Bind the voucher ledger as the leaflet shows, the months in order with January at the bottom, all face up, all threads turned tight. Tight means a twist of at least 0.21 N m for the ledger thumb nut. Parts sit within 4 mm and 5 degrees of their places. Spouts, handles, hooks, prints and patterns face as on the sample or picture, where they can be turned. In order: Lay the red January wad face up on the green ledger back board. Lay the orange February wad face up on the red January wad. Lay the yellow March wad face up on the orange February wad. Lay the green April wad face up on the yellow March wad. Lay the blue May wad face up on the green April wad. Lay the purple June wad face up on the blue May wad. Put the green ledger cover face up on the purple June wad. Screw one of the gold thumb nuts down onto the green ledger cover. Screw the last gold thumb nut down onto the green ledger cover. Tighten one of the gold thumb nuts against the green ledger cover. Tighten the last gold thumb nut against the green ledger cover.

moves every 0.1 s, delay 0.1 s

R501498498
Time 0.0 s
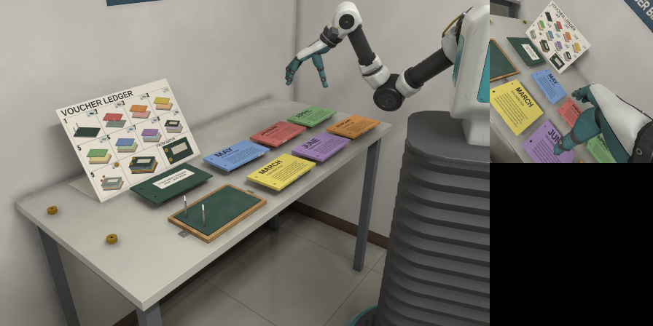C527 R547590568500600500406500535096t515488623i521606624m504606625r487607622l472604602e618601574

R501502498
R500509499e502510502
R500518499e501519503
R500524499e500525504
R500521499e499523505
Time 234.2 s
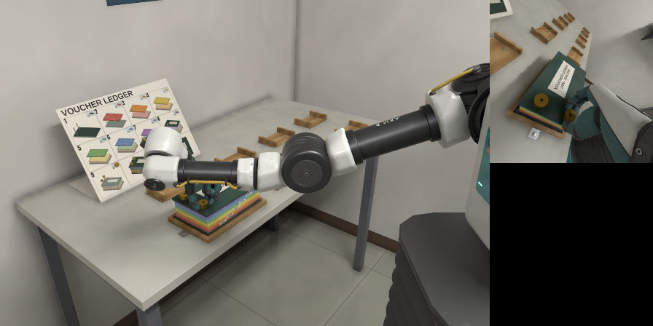C527 R470639471500600499565501576023t514527625i524565625m506566625r490542556l478541551e531596428

R501498498501465500500
R501499499500458501500t500498500r500500502l500499501
R502499499500451501500t501500500r500500504l501497503
R502498499500448500500r500499503l500498505
R501498499501447500500r500499506
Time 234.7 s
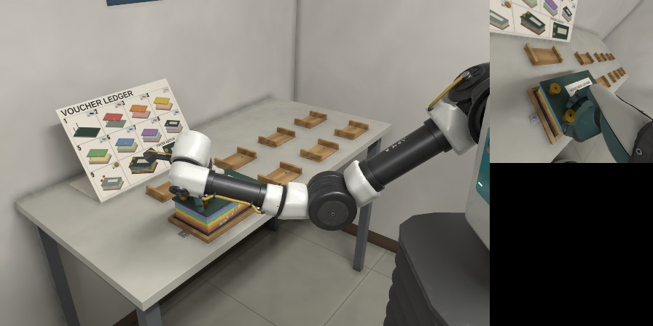C527 R470639471500600499487501599030t514524625i524569625m506569625r490541559l479539554e547616428

R501498499500446501500l500500502
R501498499500447501500r500499504l500501503
R501497499500447500500
R501498499500446500500r500500502l500500503
R501498499500446501500
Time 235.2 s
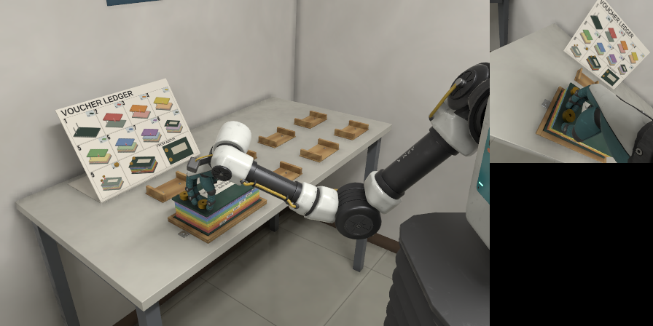C527 R470639471501600500416501554030t515524625i524569625m506569625r490540564l478540558e562624442

R501498499499446501500l501499502
R501498499499446500500l501500501
R501498499499447500500
R501498499499447500500
R501497500499448500500
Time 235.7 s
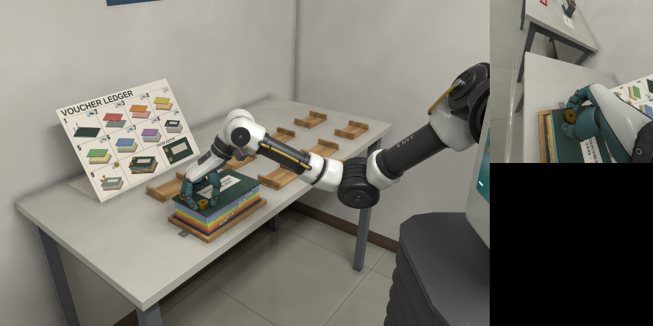C527 R470639471500600501408500461030t515524625i524569625m506569625r490540566l479539560e562615461

R501497500499448500500
R501497499499452500500
R501497498499460500500
R501497499500467501500
R502498499500471501500
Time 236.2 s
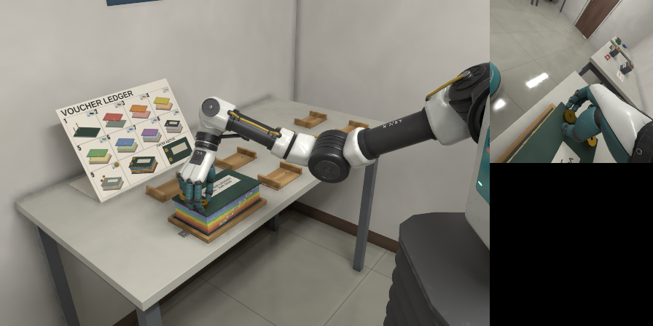C527 R470639471500600499466499406030t515524625i524569625m506569625r490540566l479539560e543598459

R502497499500479500500
R502497498500489500500
hold
hold
hold
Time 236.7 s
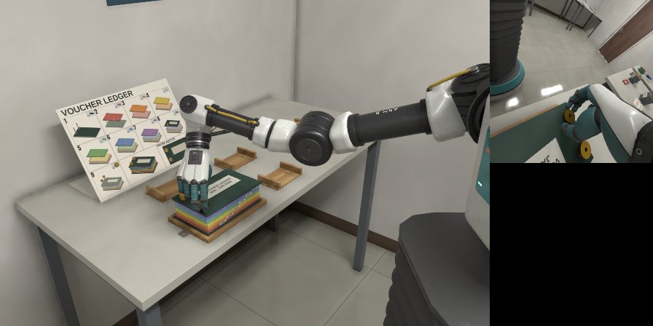C527 R470639471500600499490499400030t515524625i524569625m506569625r490540566l479539560e537589457

R502498499501501500500t500506500i500496500m500495500
hold
R501499498500502500500t500506500i500496500m500495500
R501499498500505500500t500500499i500496500m500499499
R501499499500514500500i500496500
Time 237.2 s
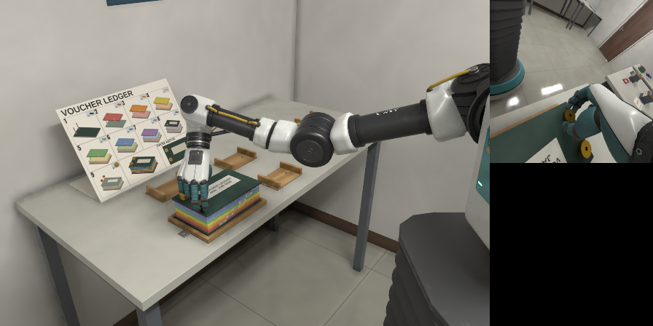C527 R470639471500600499488499401023t515527625i524565625m506565626r490540566l479539560e538591457

R502499499500524500500t501506499i499500500m500498499
R502498499500530500500t501513498i499498499m500495499r500500498l500500498
R502498499500535500500t502518496i499495498m500492498r500500497
R501498498500542500500t503517495i499493498m500492497l501500497
R501498498500549500500i499492498m500491497r500500497
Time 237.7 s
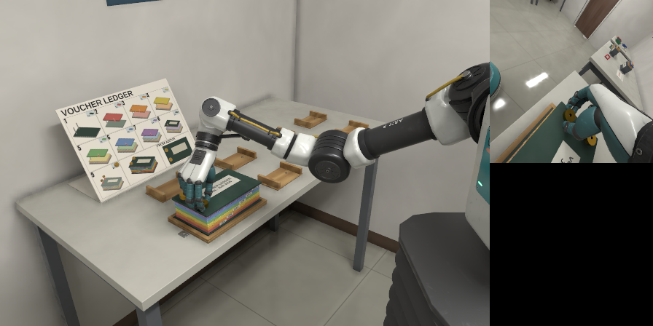C527 R470639471500600500442500418020t514529624i524564625m506564625r491540564l479539558e555608462

R501498498500552500500r500500497l501500497
R501498498500553500500
R500498498500553500500r499500497l500500498
R500498498500554500500l500500498
R500498498500555500500r500501497l500500498
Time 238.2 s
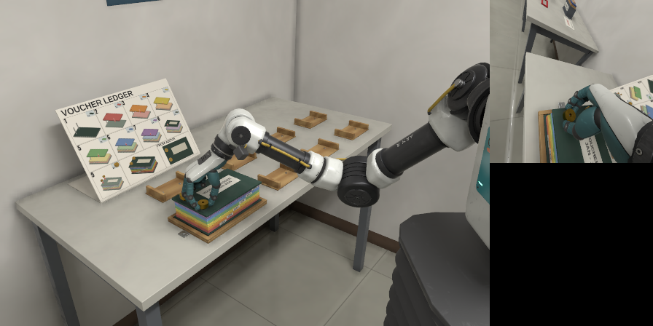C527 R470639471500600499400500497020t514529624i524564625m506564625r490540560l479539554e565622453

R500498498501554499500
R500498499501554499500r500501498l500501498
R500498499501554499500
R500498499501555499500
R500498499500554498500r499501499l500501499
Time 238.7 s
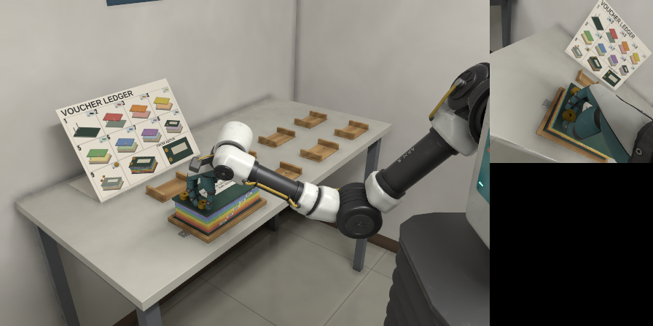C527 R470639471499600499441500581020t515529624i524564625m506564625r490541557l479540552e555622432

R500498499500554498500
R501498499501553499500
R501498498501552499500i499494498r500502499l500501500
R501498499500548498500
R501498499500540498500
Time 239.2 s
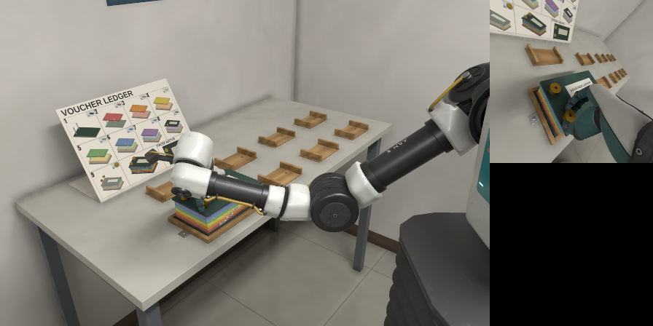C527 R470639471499600500531501595020t514529624i524563625m506564625r490543556l478542551e537605427

R501498499500533499500
R501498499500529500500
R501497499499522499500
R502497499499511499500
hold
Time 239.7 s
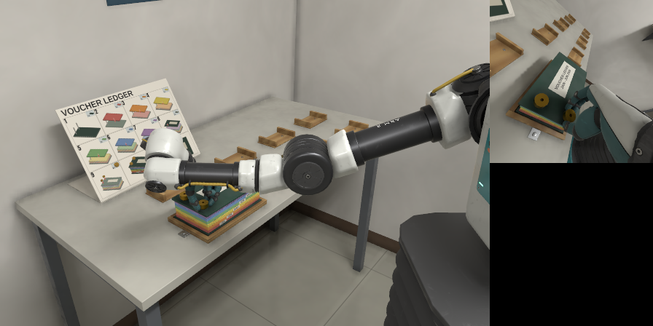C527 R470639471500600500574500567020t514529624i524563625m506564625r490543555l478542551e527587429

hold
R502497498500499500500t503512497i499495499m500493497
R501497499500496500500t501504499i500498499m500498499
R501497499500486500500t500499500i500501500m500501500
R501497499500476500500t499497500i500503500m500503500
